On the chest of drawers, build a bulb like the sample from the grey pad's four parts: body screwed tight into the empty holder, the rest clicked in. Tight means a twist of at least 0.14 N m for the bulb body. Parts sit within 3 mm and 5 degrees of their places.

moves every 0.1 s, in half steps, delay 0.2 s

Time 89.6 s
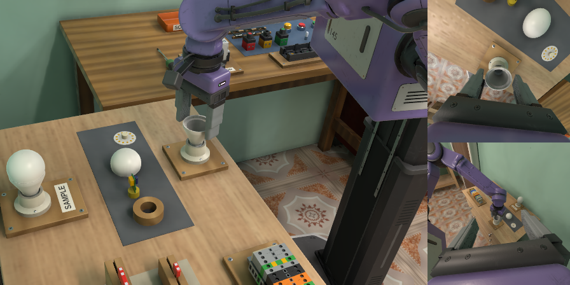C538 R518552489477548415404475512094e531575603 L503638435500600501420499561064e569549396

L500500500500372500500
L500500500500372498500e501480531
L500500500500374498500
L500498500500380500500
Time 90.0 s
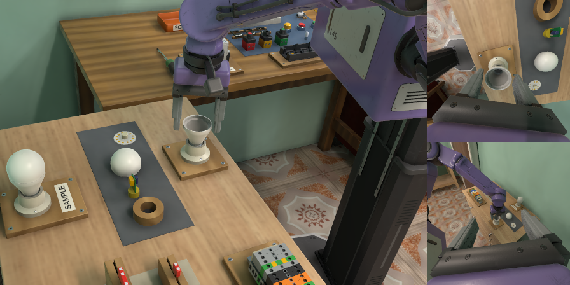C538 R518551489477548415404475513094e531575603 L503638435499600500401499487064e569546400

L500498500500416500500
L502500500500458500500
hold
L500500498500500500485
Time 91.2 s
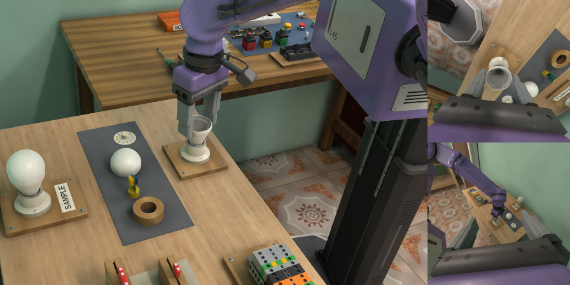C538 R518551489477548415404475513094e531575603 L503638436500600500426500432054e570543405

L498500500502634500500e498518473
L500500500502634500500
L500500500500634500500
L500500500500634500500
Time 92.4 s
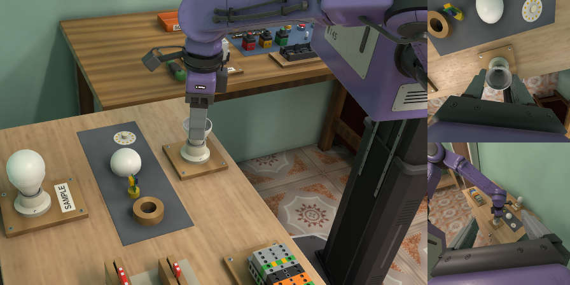C538 R518552489477548415404476513094e531575603 L503638436500600500511500599054e568552393

L500500498502634500500e499508492
L500500498500634500500
L500500498500632500500
L500500498500632500500
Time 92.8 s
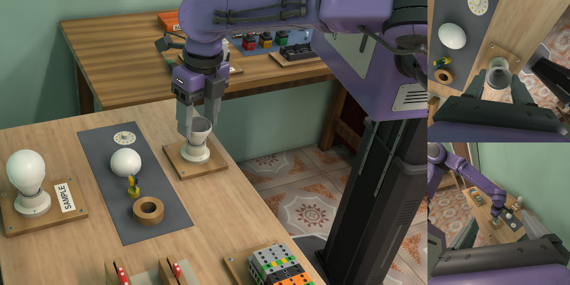C538 R518551489477548415404475513094e531575603 L503638436500600500580500560054e568554391

L500500498500634500500
L500500498500634500500
L498500498500634500500
L498500498500634500500
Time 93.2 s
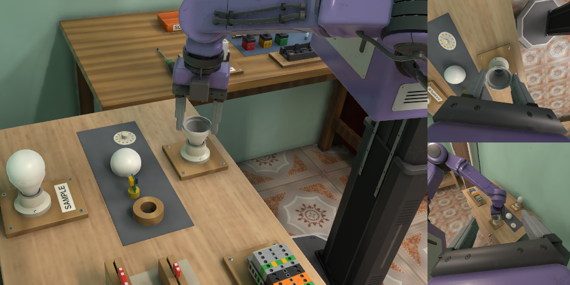C538 R518552489477548415404475513094e531574603 L503639436500600500599500483054e567556390

L498498498500634500500
L498498498500626500500
L498498498500588500500
L500498500500546500500
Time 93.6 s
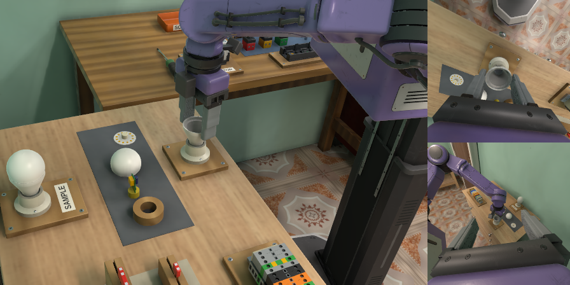C538 R518551489477548415404475513094e531574603 L503639435500600500556500417055e567558388

hold
L504500501
hold
L504500501500502500512
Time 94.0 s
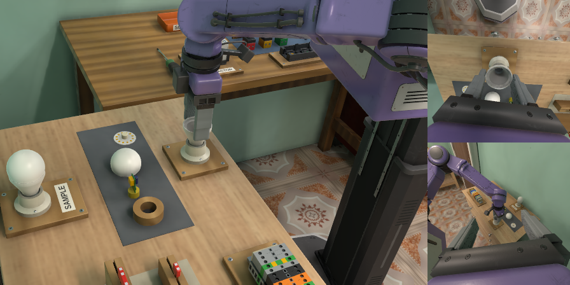C538 R518552489477548415404476512094e531574603 L502639435500600500530500405055e567559388

hold
hold
hold
hold
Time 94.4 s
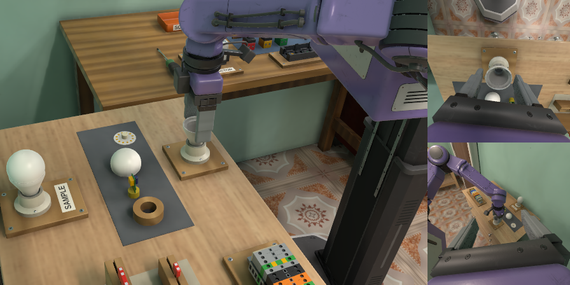C538 R518551489477548415404475512094e531574603 L503639435499600500530500405067e567559387

hold
L500480500e505486509
L498460498500496500500
L491436490500474500500
L481430479500448500464
L462444457500422500500
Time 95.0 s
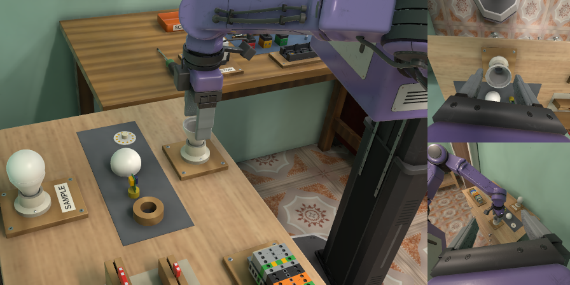C538 R518552489477548415404476512094e531575603 L503636435500600500530500405067e568557388

L445470440500406498500
L435500428500396498500
L431518426498392500500
L433532428498390500500
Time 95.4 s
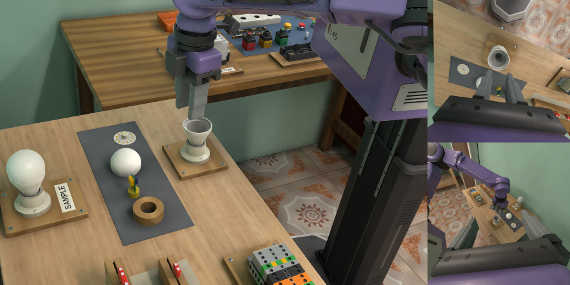C538 R518551489477548415404475513094e531575603 L497626429500600500565500424031e569554390

L436538431498390502500
L442544436500396502500
L447546441500402502500
L459542455500414502500
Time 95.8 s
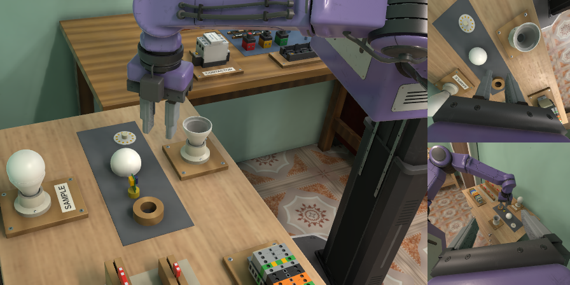C538 R518552489477548415404475513094e531575603 L485630417501600500598499481031e563559392

L471536467500428502500e476518512
L485524483498454502500e487510508
Le493504505
hold
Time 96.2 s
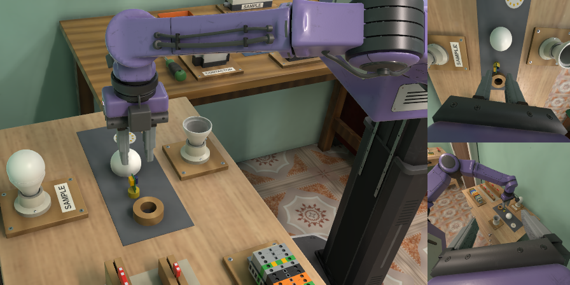C538 R518552488477548416404475513094e531575603 L477637408501600500594499535031e558564393

hold
hold
L502512498502506500478
L502526498502510500500
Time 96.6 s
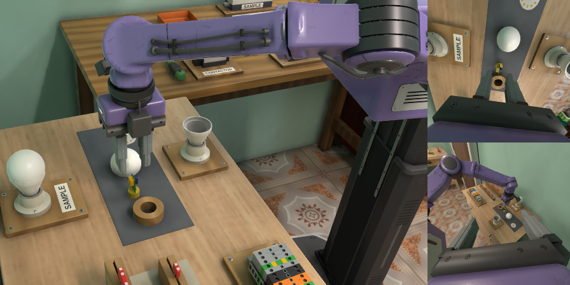C538 R518551489477548415404475513094e531575603 L476639407500600499590500544031e557565394

L504538501500512500500
L502538500500512500500
L502530500
L500518500
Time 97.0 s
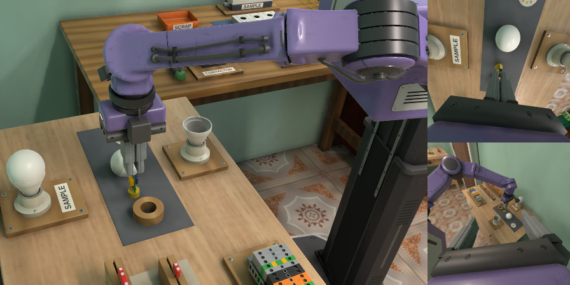C538 R518551489477548415404475512094e531575603 L477642407500600500592500540007e557566393

hold
hold
L500500500
hold
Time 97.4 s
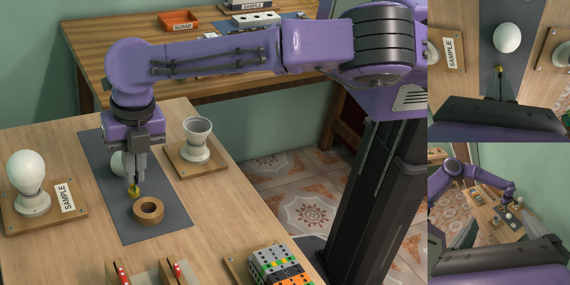C538 R518552489477548415404475512094e531575603 L477646407500600500593500537007e556568392

hold
L500500500500500500493
hold
hold
hold
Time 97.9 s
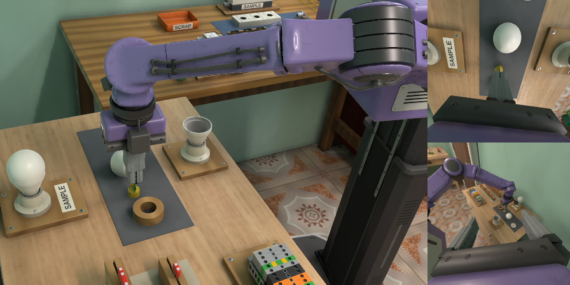C538 R518551489477548415404475512094e531575603 L477646407500600500593500537000e556568392

L502490502
L505470505
L517446519
L535432536
L550428555500498500500
L560428565500496500500
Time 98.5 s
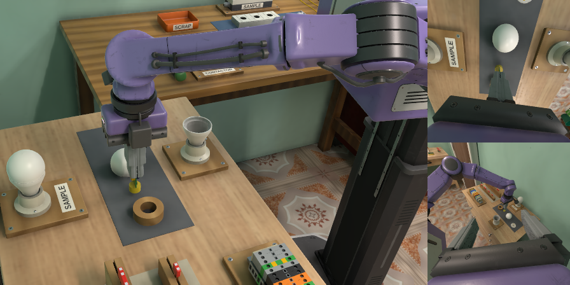C538 R518552489477548415404476512094e531575603 L478642408500600500593500537000e558566392

L565432572500494500500
L569436574500494498500e544448505
L571446575500494498500
L569454574500494498500
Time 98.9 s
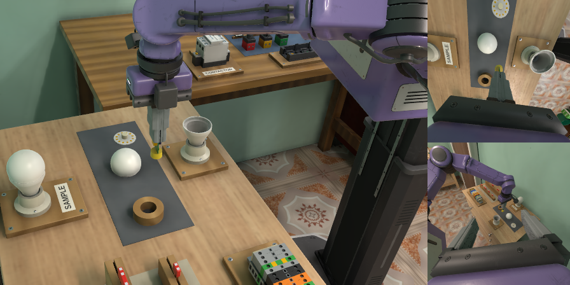C538 R518551489477548415404475512094e531575603 L487630418499600500592501538000e565557391

L560472565
L546496550500496498500
L529510531
hold
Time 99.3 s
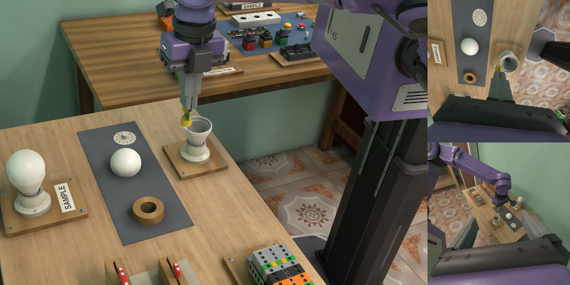C538 R518551489477548415404476512094e531575603 L499621431500600500591501541000e572550392

L503504505
hold
hold
hold
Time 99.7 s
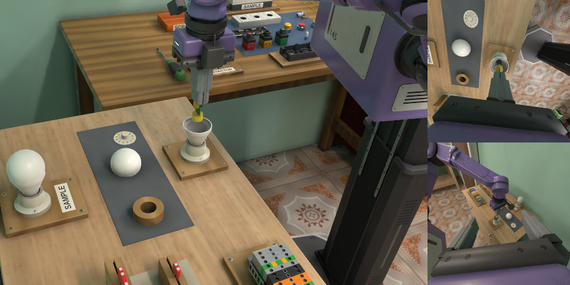C538 R518552489477548415404476512094e531575603 L503623435500600500591500542000e573549392

L500518500
L500536498
L500550498
L500552498
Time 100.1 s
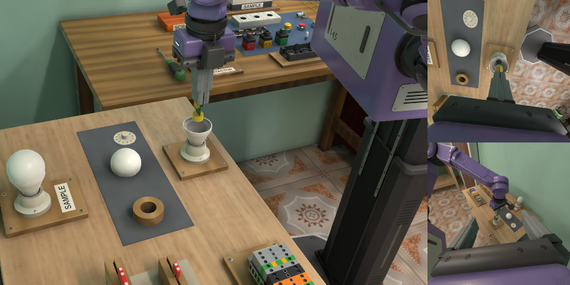C538 R518551489477548415404475512094e531575603 L503623435500600500591500542000e572549392

L500552500
L502550500
L500540500
L500528500
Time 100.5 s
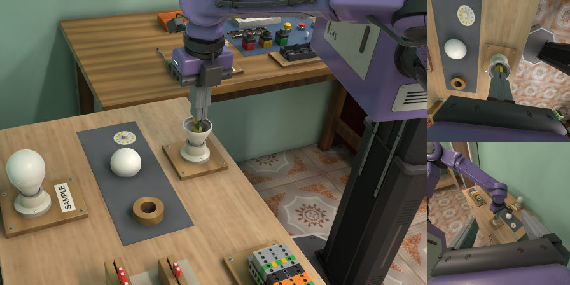C538 R518552489477548415404475513094e531575603 L503632435501600500591499542000e570552391

L500522500
L500520500
L500520500
L500524500
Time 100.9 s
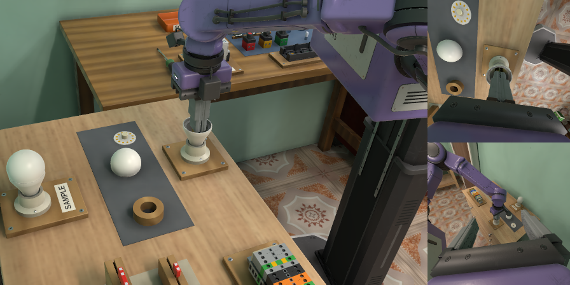C538 R518551489477548415404475513094e531575603 L503638435501600500591500542000e568555391

L500524500
hold
L500518500
L500512500
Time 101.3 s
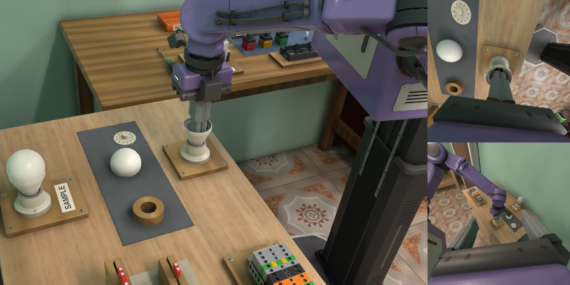C538 R519551489477548415404475512094e531575603 L503638435499600500591501542000e568555391

L500504500
L500496500
L500494500
hold
hold
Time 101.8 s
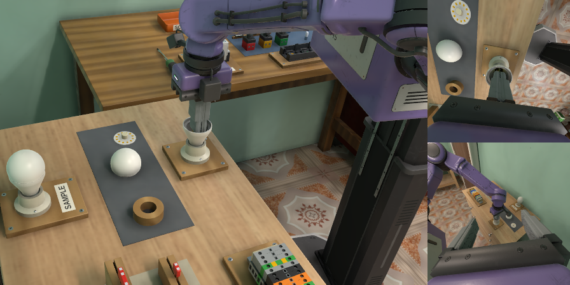C538 R518552489477548415404475513094e531575603 L503638435500600500591500542000e568555390

L500494500500500502510
L500494500500500502508
hold
hold
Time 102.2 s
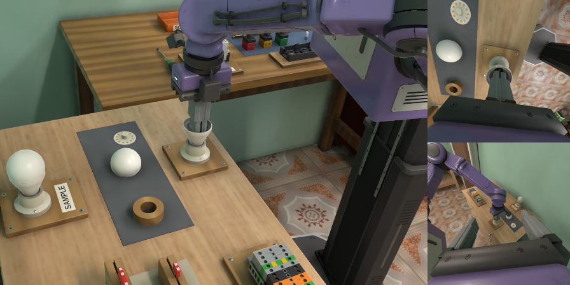C538 R518551489477548415404475513094e531575603 L503638435500600500591500542007e568555390

hold
hold
hold
hold
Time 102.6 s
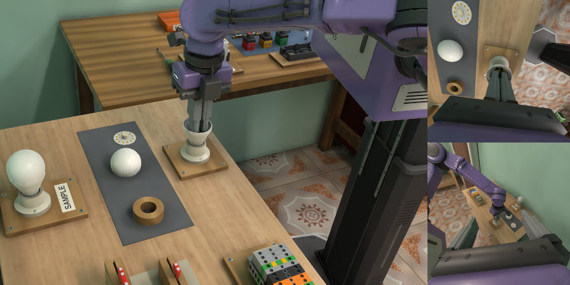C538 R518551489477548415404475512094e531575603 L503638435500600500591500542007e568555390

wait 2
L496472501
L485450506500496500500e506480515
L446450519502476511500e487484528
L405476535505450521539e463498542
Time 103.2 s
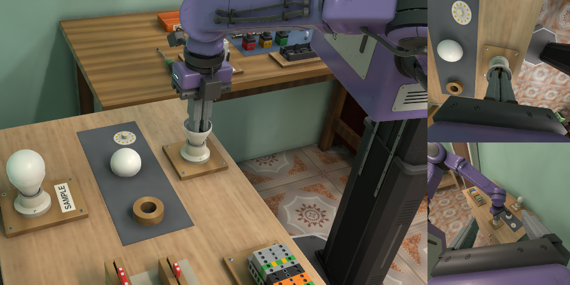C538 R518551489477548415404475512094e531575603 L503637435500600500591500542007e569554390

L371512546511426532500e444518545
L358540548518410539500
L365560545525402543500
L380566539531404544500
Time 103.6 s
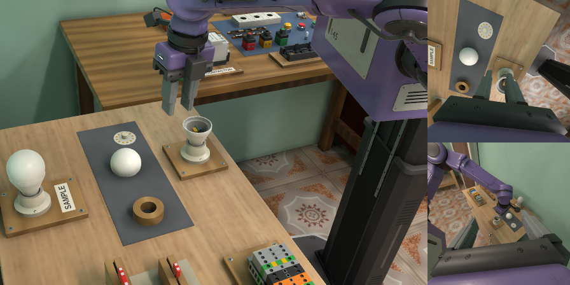C538 R518551489477548415404475513094e531575603 L490631440490599501577507563045e564553397

L412564530532416540500
L442558519531434533500
L472540510521458522500
L489520504
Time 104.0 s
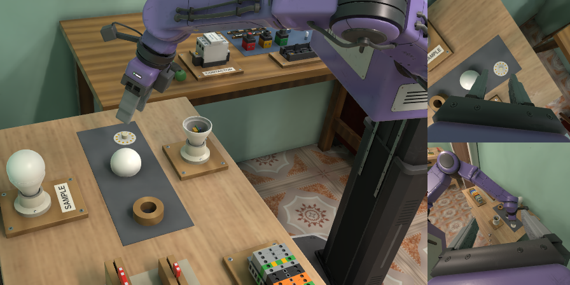C538 R518552489477548416404475513094e531575603 L468642447465593504529507596046e554560403

hold
hold
hold
L500514500500500500481
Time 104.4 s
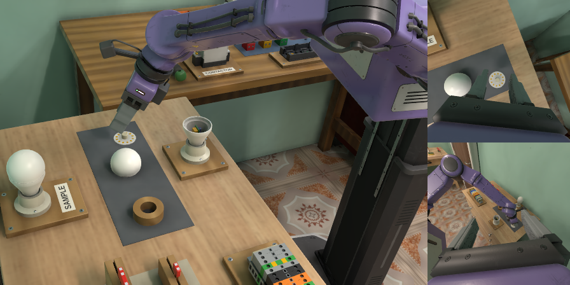C538 R518551489477548415404475512094e531575603 L464647448455589505510500599046e553562404

L500528500
L502540500
L500540500
L500532500
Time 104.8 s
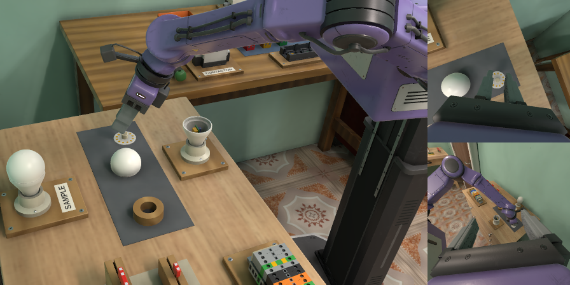C538 R518551489477548415404475513094e531575603 L464650448455589505510500599027e552563404

L500522500
L500510500
hold
hold
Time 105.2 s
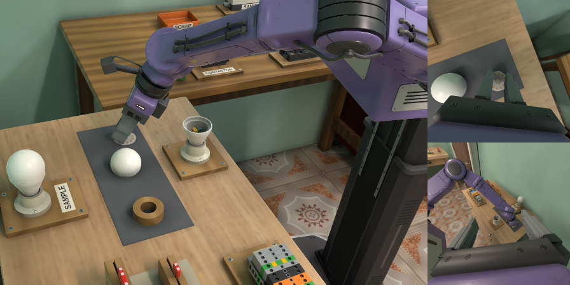C538 R518551489477548415404475513094e531575603 L464655448455589505510500599027e550565405

L502500500500500500473
hold
hold
hold
L500496500
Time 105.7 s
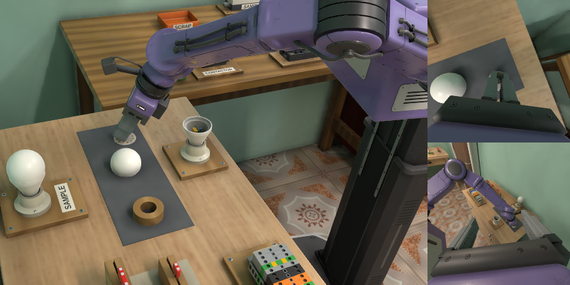C538 R518551489477548415404475512094e531575603 L464655448455589505511500599011e550565405

L500478500e508484501
L504454499
L522428491
L543416487
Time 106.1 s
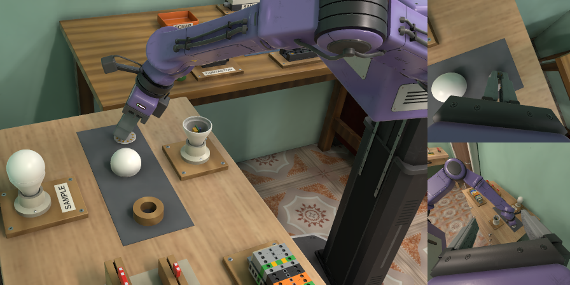C538 R518552489477548415404476512094e531575603 L464653448455589505510500599011e550565405

L567416477
L584424471
L599440466
L605452463
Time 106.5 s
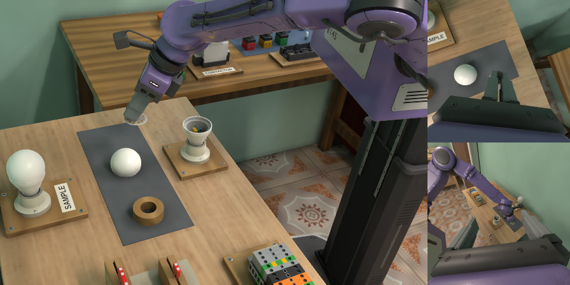C538 R518552489477548415404476512094e531575603 L472639446455589505510500599011e558556401

L605466463
L599478466e590476456
L582492471
L562504478
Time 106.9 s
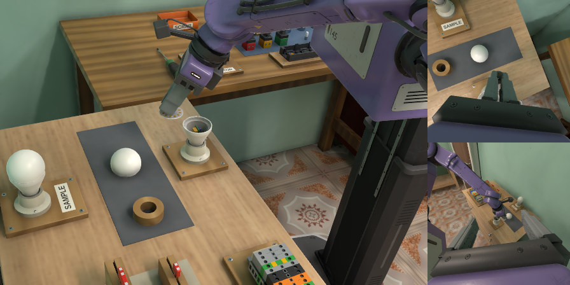C538 R518551489477548415404476512094e531575603 L490631439454589505511500599011e574549391

L536508488
hold
hold
L500500500
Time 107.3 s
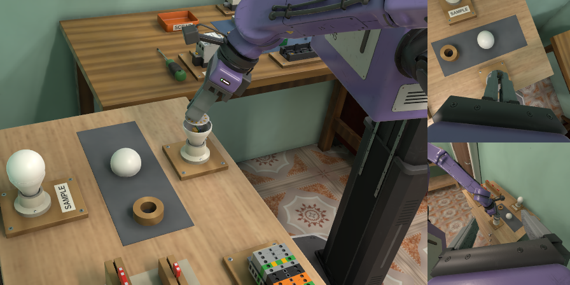C538 R518551489477548415404475512094e531575603 L500631436455589505510500599011e585547386

hold
L500500500
L500510500
L500520500
L500526500
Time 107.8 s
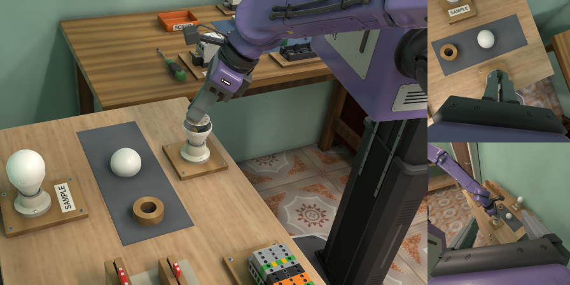C538 R518551489477548415404475512094e531575603 L500631436455589505510500599011e585547386

L500522500
L498522500
L498522500
L496524499
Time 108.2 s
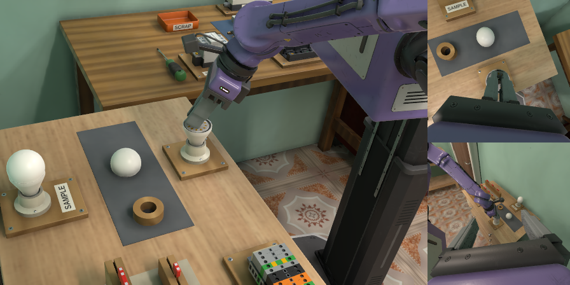C538 R518552489477548415404475513094e531575603 L500635436455589505510500599011e583548386

L494532499
L494532499
hold
L494524499
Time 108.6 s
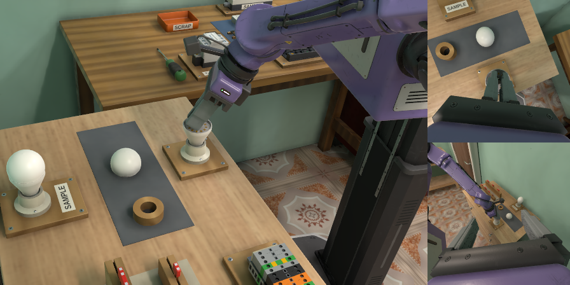C538 R519551489477548415404475512094e531575603 L501636436454589505511500599011e582548386

L496516499
L498506498
L500496498
L500494498
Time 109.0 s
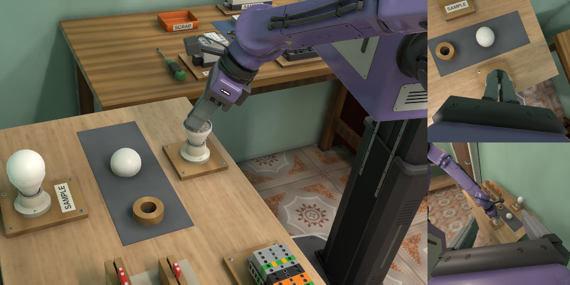C538 R519551489477548415404475513094e531575603 L501636436454589505511500599011e582548386

hold
L500494500
hold
hold
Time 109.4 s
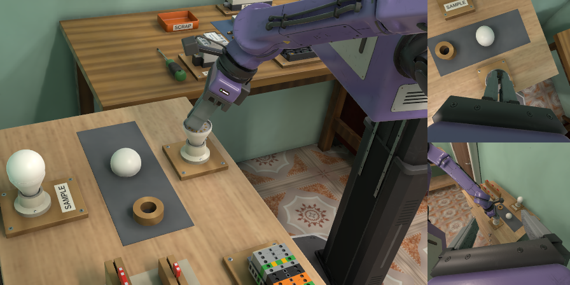C538 R518552489477548415404476513094e531575603 L501636436455589505511500599011e583548386

L500494500500500502510
L500494500500500502507
hold
hold
hold
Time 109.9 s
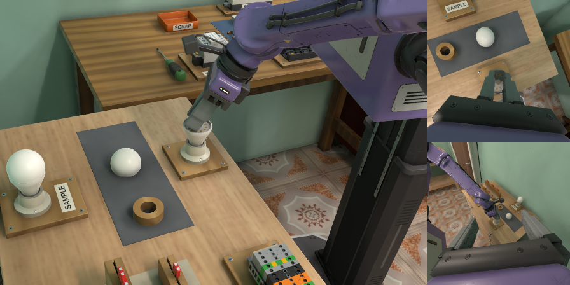C538 R518551489477548415404475512094e531575603 L500635436455589505511500599021e583548386

hold
hold
hold
hold
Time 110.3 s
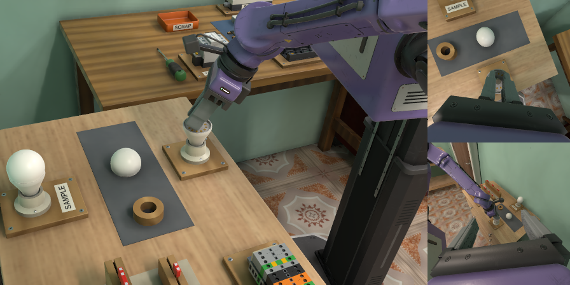C538 R518551489477548415404475512094e531575603 L500635436455589505510500599018e583548386

L498476498
L488456496
L458454485500496500500
L423478473500492498540
L396510465500488498540
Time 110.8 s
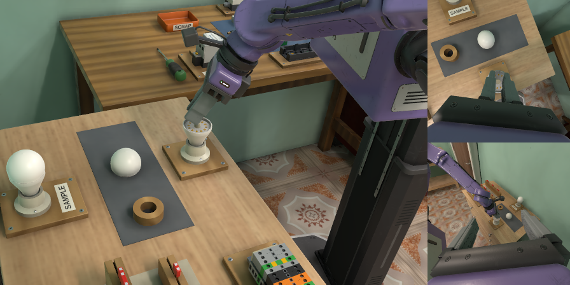C538 R518551489477548415404475512094e531575603 L499630435455589505510500599018e585547385

L385536461500486498540
L391550462500484500520e418532531
L404554466500484500500e424534532
L427550474500486502500
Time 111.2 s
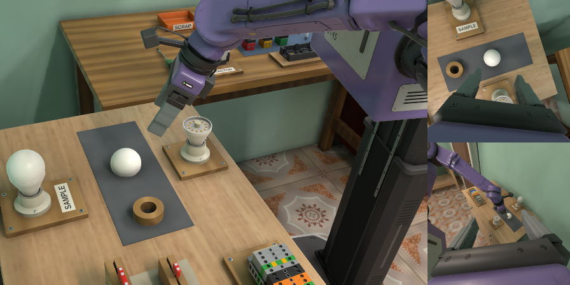C538 R518552489477548416404475513094e531575603 L482632429456590502503500600078e575550388

L448544481500488502500
L471530489
L487514494
hold
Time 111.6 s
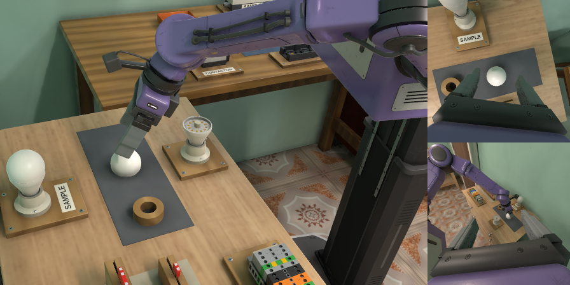C538 R518551489477548415404475513094e531574603 L469641425456590498495500600078e564556393

hold
hold
hold
L500522502500500500492
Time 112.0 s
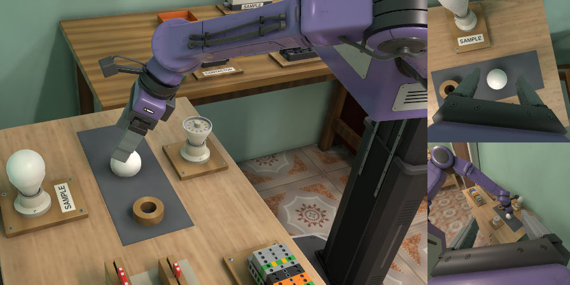C538 R518551489477548415404475512094e531574603 L468642425456590498494500600078e562557394

L500542502
L500560502
L500558500
L500546500
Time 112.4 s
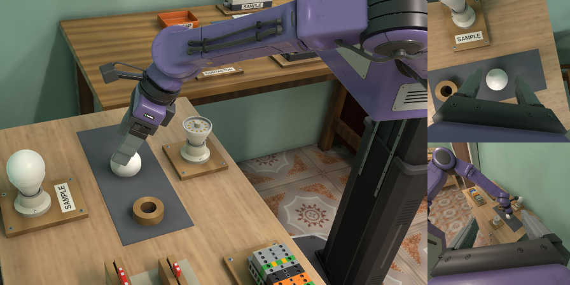C538 R518551489477548415404475513094e531574603 L468646425456590498494500600070e561559394

L502528500
L500512500
hold
hold
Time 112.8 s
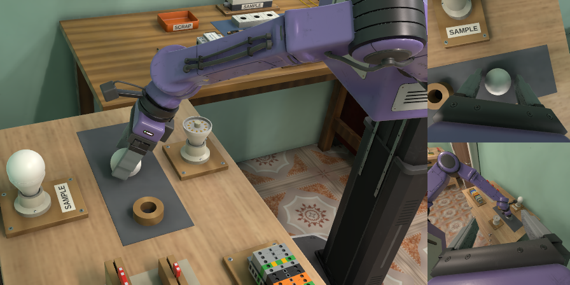C538 R518552489477548415404475513094e531574603 L468653425455590498494500600070e558562395

hold
L500500500500500500480
hold
hold
hold
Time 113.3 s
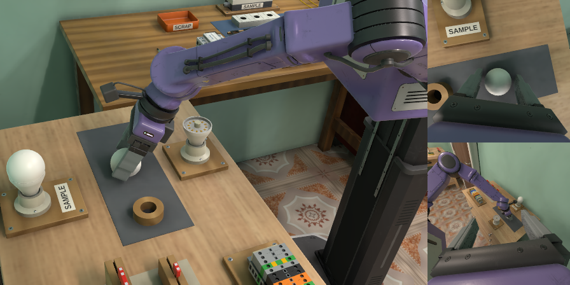C538 R518552489477548415404475512094e531574603 L468654425455590498494500600056e558562395

L502496500
L502476500
L506452501
L517426505
